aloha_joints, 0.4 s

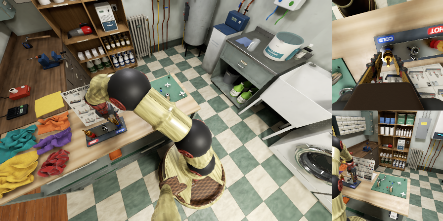R joints -39 22 28 82 0 47 -137, 509 392 104, 0 0 -100, 7 100 -1, 36. Torso joints 245. Base. Camera 39 171 860, 46 -19 -86, -38 -93 1
[-0.687, 0.382, 0.497, 1.438, -0.003, 0.824, -2.384, 0.27, 0.245, 0.000, 0.000, 0.000]

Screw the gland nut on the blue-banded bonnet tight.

[-0.688, 0.395, 0.469, 1.457, -0.003, 0.819, -2.379, 0.12, 0.245, 0.000, 0.000, 0.000]
